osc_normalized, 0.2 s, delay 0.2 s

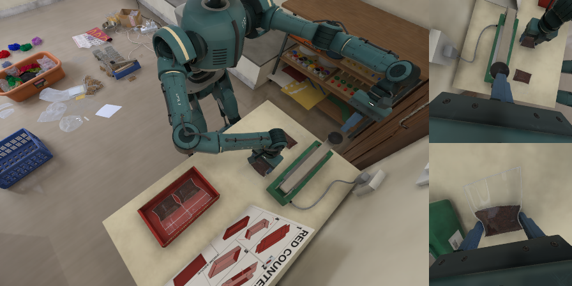R 498 -141 16, -1 -2 -100, -100 -3 1, 77. L 630 83 228, 0 -46 -89, -100 -1 1, 0. Base. Camera 597 -526 779, -35 35 -87, 67 74 3

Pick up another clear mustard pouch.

[0.000, -0.002, 0.010, 0.000, 0.000, 0.000, -0.37, 0.000, 0.000, 0.000, 0.000, 0.000, 0.000, 1.00, 0.000, 0.000, 0.000]
